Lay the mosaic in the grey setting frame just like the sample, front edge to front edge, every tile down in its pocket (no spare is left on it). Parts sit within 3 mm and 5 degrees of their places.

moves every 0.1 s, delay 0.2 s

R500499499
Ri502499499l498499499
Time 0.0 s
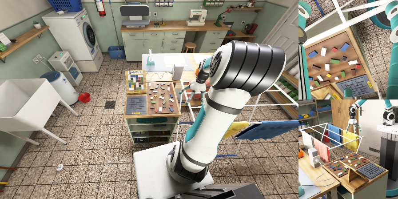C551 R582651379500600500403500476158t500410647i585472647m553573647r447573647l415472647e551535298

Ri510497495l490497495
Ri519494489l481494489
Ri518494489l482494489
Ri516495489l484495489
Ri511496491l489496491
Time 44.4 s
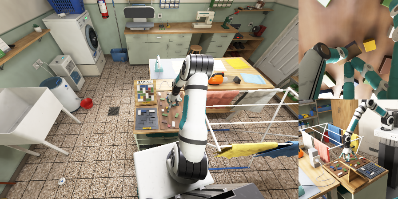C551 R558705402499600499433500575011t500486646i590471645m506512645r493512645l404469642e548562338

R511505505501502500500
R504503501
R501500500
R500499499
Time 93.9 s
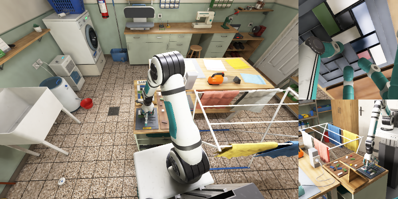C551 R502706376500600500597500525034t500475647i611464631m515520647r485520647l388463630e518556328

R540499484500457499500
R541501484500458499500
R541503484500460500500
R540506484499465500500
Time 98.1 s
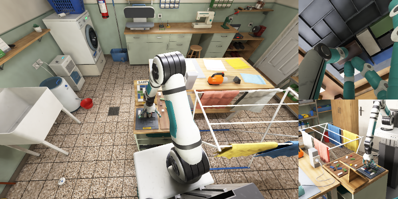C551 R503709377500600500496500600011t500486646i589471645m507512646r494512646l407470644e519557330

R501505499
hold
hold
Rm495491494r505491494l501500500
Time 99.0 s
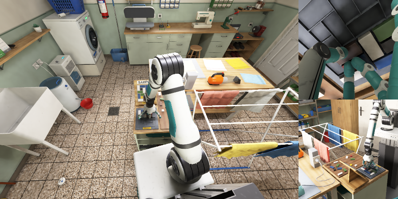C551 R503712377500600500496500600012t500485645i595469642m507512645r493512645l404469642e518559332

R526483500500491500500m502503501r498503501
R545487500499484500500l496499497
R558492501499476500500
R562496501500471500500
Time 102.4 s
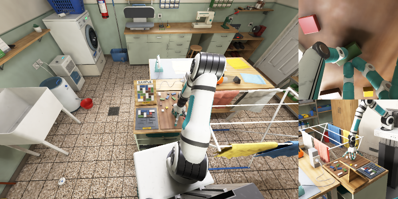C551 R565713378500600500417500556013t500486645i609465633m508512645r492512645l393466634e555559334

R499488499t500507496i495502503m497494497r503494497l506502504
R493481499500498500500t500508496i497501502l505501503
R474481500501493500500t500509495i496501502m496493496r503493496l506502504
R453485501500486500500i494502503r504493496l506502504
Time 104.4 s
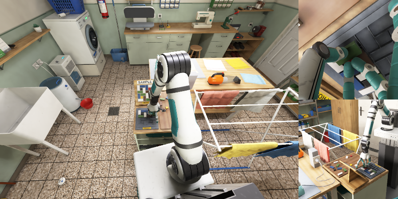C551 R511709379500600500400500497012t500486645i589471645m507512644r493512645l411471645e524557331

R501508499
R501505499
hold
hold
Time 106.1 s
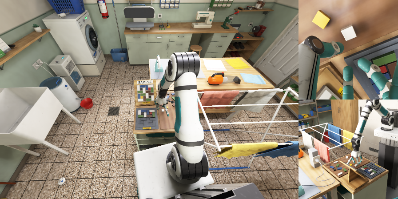C551 R530705396500600499403500477034t500475646i613463629m514520647r485520646l389464631e534559335

R546499540500484500500
R545501539500485499500
R542503536501487499500
R535506531501491500500
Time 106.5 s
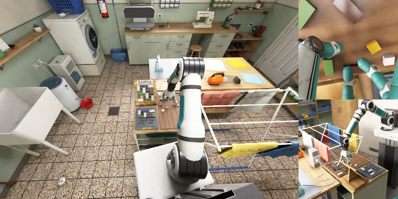C551 R550705414499600499411499454034t500475646i613463629m514520647r485520646l389464631e544568342

R527508524501494500500
R516511513
R507511505501499499500
R502507500
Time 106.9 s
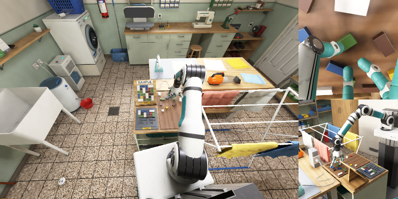C551 R564708426500600499418499443034t500475646i613463629m514520647r485520646l389464631e551580348

hold
hold
hold
R500503500t500501500m499498500r501499500
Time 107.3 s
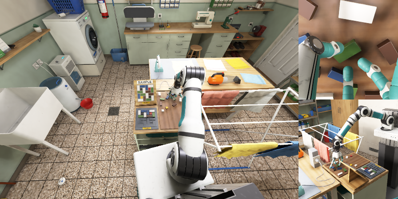C551 R565711427500600500418500443034t500475646i613463629m514520647r485520646l389464631e553583350

R500507500t500504500m497496500r503496500
Rt500508500m495493500r505493500
Rt500510501m496493500r506492500
Rt500504501m497495500r503496500
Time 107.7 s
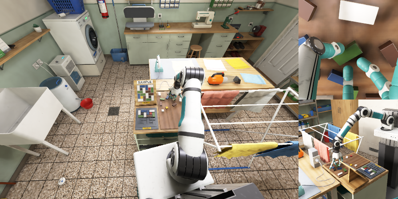C551 R565713427500600500418500443029t500478646i613463629m513518647r487518647l389464631e553584350

Rt500500499m497496500r503496500
R500500499t500505496i499500501m497496497r502496497l499500499
Rt500507496i497501502l501500501
Rt500506498i496501503m497496497r503496497l502501502
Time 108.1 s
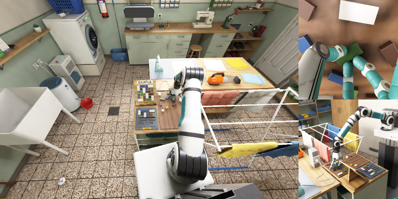C551 R565713428500600500418500443016t500483647i613463629m509513647r491513647l389464631e553584350

Rt500505499i495502504l502501502
R500498499t500505498i495502504m497495498r503495498l503501503
R499496498t500506497i495502504m497494497r503495497l503501503
R498488498500501500500t500507496i494502504r503494496l503501503
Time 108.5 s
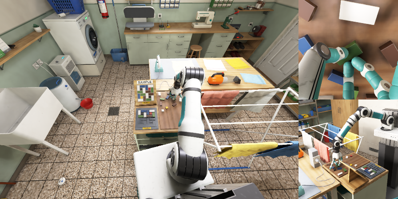C551 R565713428500600500418500443012t500486646i608465633m507512646r492512646l391465633e553585350

R495480495500504500500t500508495i494502504m497494496r504494496l503501502
R480480483500513500500t500509495i495501504m496493496r504493496l503501502
R463486470500522500500t500510494i496501503m496492495l503501502
R452491463500531500500t500511494i495502503r505492495l506502504
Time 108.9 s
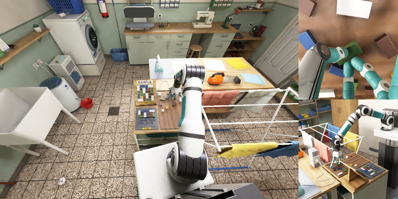C551 R563707426500600500415500447011t500486646i601467638m507511646r493512645l396466636e552581348

R450496461500538500500t500512493i494502504m495491494l506502504
R452498463500542501500i493502504r505491494l506502504
R455499464500543501500i494502503l506502503
R457499466499542501500
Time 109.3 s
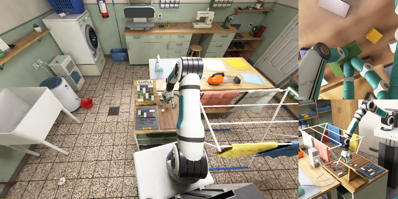C551 R543705411501600500400501494011t500486646i595469642m507511646r493512645l401468640e543568342

R459499467499542501500i497501501l505501502
R460499468500541500500l505502502
R459499467500541500500
R458499467499541501500
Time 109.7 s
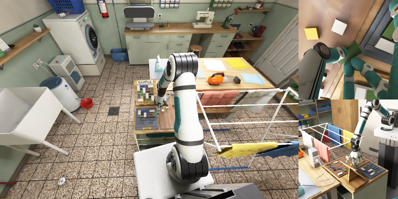C551 R524704396500600500416500555011t500486646i590471645m507511645r493511645l408470643e533560336

R457499466500540501500
R455500464500538501500
R457501466500533501500
R463503470499526501500
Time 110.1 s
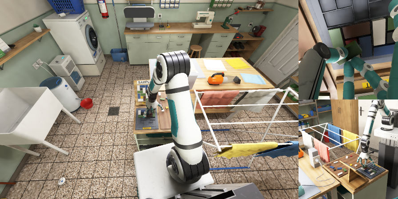C551 R505704382500600501462500592011t500486646i589471645m507511645r493511645l411471644e523556330

R473505478499517501500
R486509487500509500500
R495508494
R499503498
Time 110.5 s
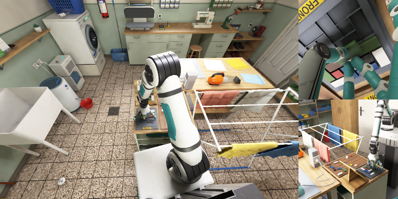C551 R491707371500600500495500600011t500486646i589471645m507511645r493511645l411471644e514555326

R501499499500500501500
hold
hold
R501501500
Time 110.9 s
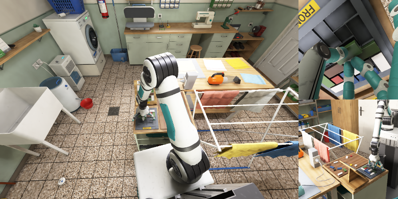C551 R490708370500600500496500600011t500486646i589471645m507511645r493511645l411471644e512556326

R501505500
R501507499
R501508499
R501506499
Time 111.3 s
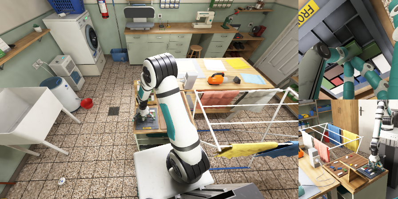C551 R490710370500600500496500600011t500486646i589471645m507511645r493511645l411471644e511557327

hold
hold
R501500499
Rt500506495i507498497m499496497r501496497l494498497
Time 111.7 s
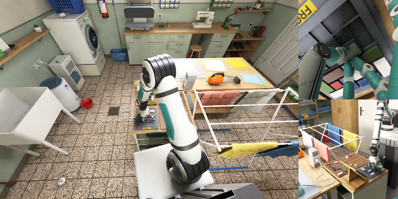C551 R490712370500600500496500600011t500486646i589471645m506511645r493511645l411471644e511558328

Rt500496499i513496492m505504500r496504500l483494490
R501497500t500490501i517494489m508509502r492509502
R504489501t500489502m509510502r492509502l487496491
R511482504500498500500t500493502i509497493m505507502r495506502l491497492
R528483513500495500500t500498500i507498495m502502500l493498494
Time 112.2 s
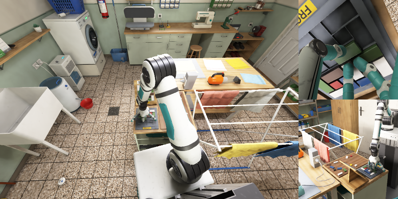C551 R490711370500600500496500600024t500479646i603466637m511516646r488516646l396466636e511558328

R545487523500492500500
R556493529499488500500i503499497
R559496531500485500500
R561499531500484500500i502500498
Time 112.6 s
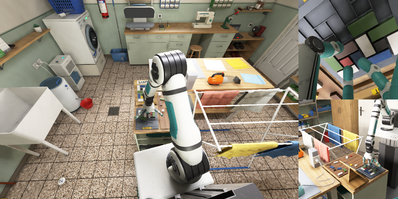C551 R504705377500600500487500599033t500475646i612463630m514520646r485520647l388464629e519555328

R561499531500483499500i504499496
R561500531500482499500i504499496
R561499532501482499500
R561500531501484500500
